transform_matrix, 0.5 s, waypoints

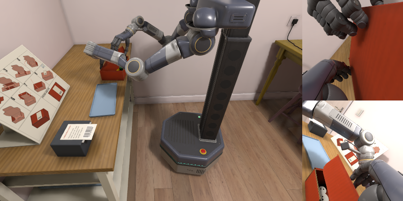R 528 -40 894, 21 37 -91, 47 78 42, 63, tips 16 7 124, 21 84 125, 4 86 125, -13 86 121, -27 89 109. L 654 -19 810, 19 -24 -95, -7 96 -26, 88, tips 15 5 124, 21 -98 125, 4 -98 125, -13 -98 122, -28 -99 105. Base. Camera 177 931 1310, 13 -77 -63, -99 -15 -2
right matrix: -0.858 0.468 0.210 0.528 0.513 0.777 0.365 -0.040 0.008 0.421 -0.907 0.894; gripper: 0.063; thumb: 0.016 0.007 0.124; index: 0.021 0.084 0.125; middle: 0.004 0.086 0.125; ring: -0.013 0.086 0.121; little: -0.027 0.089 0.109
left matrix: -0.978 -0.071 0.195 0.654 -0.118 0.963 -0.240 -0.019 -0.170 -0.258 -0.951 0.810; gripper: 0.088; thumb: 0.015 0.005 0.124; index: 0.021 -0.098 0.125; middle: 0.004 -0.098 0.125; ring: -0.013 -0.098 0.122; little: -0.028 -0.099 0.105
base: 0.000 0.000 0.000

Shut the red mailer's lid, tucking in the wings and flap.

right matrix: -0.935 0.301 0.187 0.525 0.354 0.794 0.494 -0.039 0.000 0.528 -0.849 0.865; gripper: 0.062; thumb: 0.013 0.009 0.124; index: 0.021 0.086 0.125; little: -0.028 0.090 0.109
left matrix: -0.978 -0.071 0.195 0.655 -0.118 0.964 -0.240 -0.019 -0.171 -0.258 -0.951 0.810; thumb: 0.016 0.005 0.125; index: 0.021 -0.099 0.126; middle: 0.004 -0.099 0.125; ring: -0.013 -0.099 0.122
